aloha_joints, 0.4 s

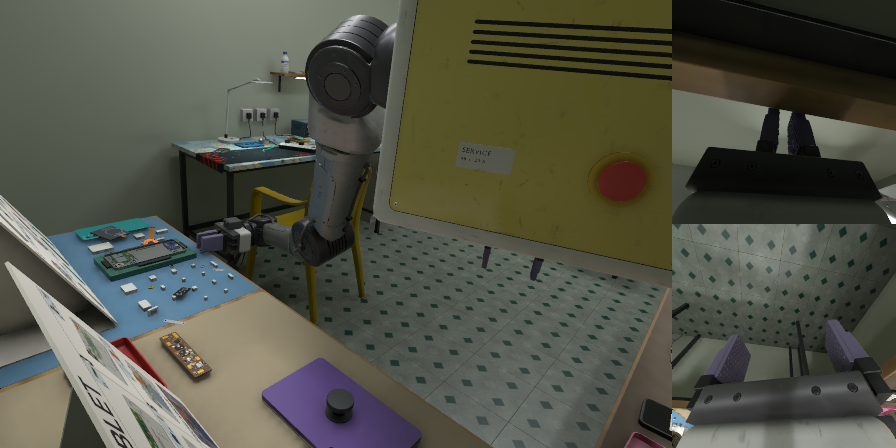R joints 81 18 -116 99 -104 64 -94, 448 -35 908, 0 0 -100, 0 -100 0, 94. L joints 25 11 62 53 -108 -100 -75, 227 651 875, -91 41 5, -41 -91 0, 14. Torso joints 446. Base. Camera -499 28 1310, 87 34 -37, 40 -91 9
[0.433, 0.186, 1.075, 0.922, -1.881, -1.745, -1.312, 0.15, 1.411, 0.307, -2.019, 1.719, -1.820, 1.112, -1.635, 1.00, 0.446, 0.000, 0.000, 0.000]

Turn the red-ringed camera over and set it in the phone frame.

[0.484, 0.092, 1.153, 1.258, -1.703, -1.602, -1.540, 0.21, 1.411, 0.307, -2.018, 1.720, -1.819, 1.112, -1.635, 1.00, 0.445, 0.000, 0.000, 0.000]
